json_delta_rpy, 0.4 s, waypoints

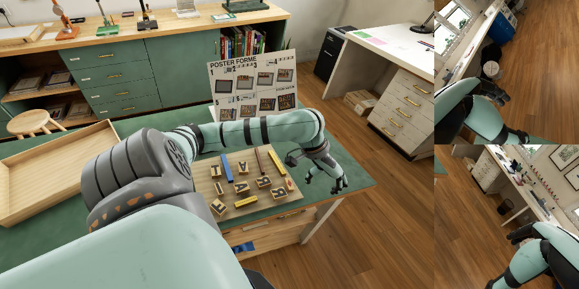R 413 -224 1061, 0 0 -100, 100 0 0, 81, tips 13 -10 103, 18 89 104, 3 90 105. L 435 210 967, 0 0 -100, -56 83 0, 54, tips 13 -7 105, 18 -73 106, 3 -74 105. Base. Head 61 46. Camera 49 71 1476, 30 61 -73, 88 -48 -3

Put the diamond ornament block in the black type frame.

{"right": {"position": {"x": 0.3, "y": 0.0, "z": -0.1}}, "left": {"position": {"x": 10.2, "y": 61.5, "z": -59.5}, "rotation": {"roll": 0.4, "pitch": 0.0, "yaw": -34.7}, "grip": 0.70, "thumb": {"thumb_x": 0.0, "thumb_y": 2.0, "thumb_z": 0.0}, "index": {"index_x": 0.0, "index_y": -1.0, "index_z": 0.0}, "middle": {"middle_x": 0.0, "middle_y": -0.3, "middle_z": 0.0}}}
